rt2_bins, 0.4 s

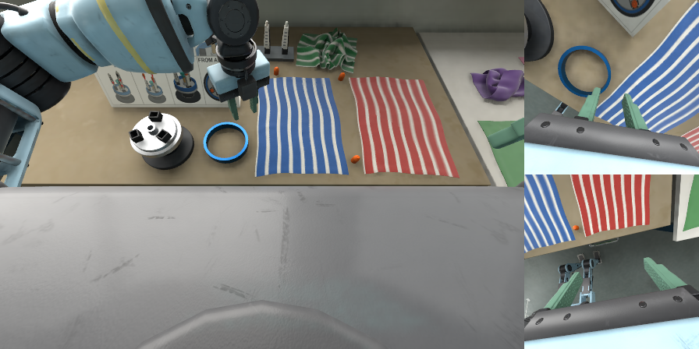R 312 -389 1054, 0 0 -100, 0 -100 0, 110. L 488 44 909, 0 0 -100, 46 -89 0, 40. Base. Head 0 69. Camera 179 0 1258, 36 0 -93, 0 -100 0

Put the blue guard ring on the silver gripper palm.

0 128 128 128 128 128 128 0 128 133 120 128 127 133 162 128 128 128 128 128
